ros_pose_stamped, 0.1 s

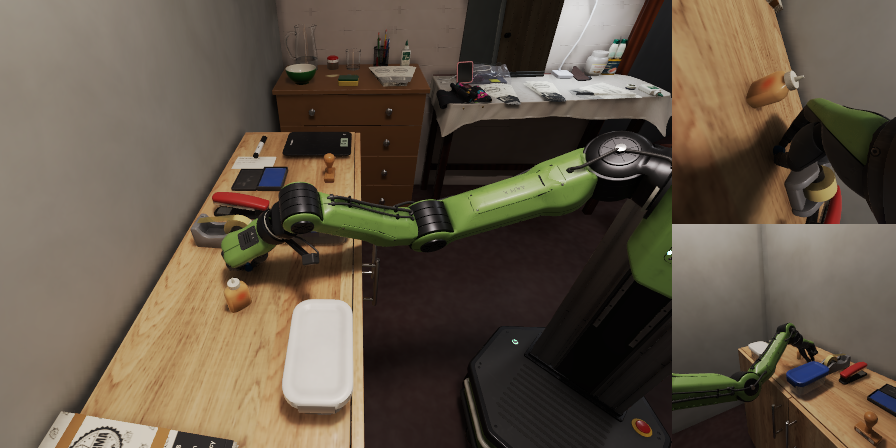R 610 -599 815, -18 -47 -87, 93 -36 1, 3, tips 15 34 125, 16 59 126, 6 44 73, -10 40 65. Camera 795 -100 1327, -51 -58 -64, -74 67 -3
pose: {position: {x: 0.6099, y: -0.5985, z: 0.8149}, orientation: {x: 0.797, y: 0.545, z: -0.212, w: 0.149}}
gripper: {position: 0.0027}
thumb: {thumb_x: 0.0146, thumb_y: 0.0336, thumb_z: 0.1247}
index: {index_x: 0.0156, index_y: 0.0591, index_z: 0.1259}
middle: {middle_x: 0.0061, middle_y: 0.0436, middle_z: 0.0734}
ring: {ring_x: -0.0101, ring_y: 0.0402, ring_z: 0.0650}

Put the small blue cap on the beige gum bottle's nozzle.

pose: {position: {x: 0.6100, y: -0.5981, z: 0.8292}, orientation: {x: 0.796, y: 0.547, z: -0.212, w: 0.149}}
gripper: {position: 0.0000}
thumb: {thumb_x: 0.0153, thumb_y: 0.0412, thumb_z: 0.1229}
index: {index_x: 0.0164, index_y: 0.0525, index_z: 0.1240}
middle: {middle_x: 0.0061, middle_y: 0.0436, middle_z: 0.0703}
ring: {ring_x: -0.0101, ring_y: 0.0402, ring_z: 0.0620}
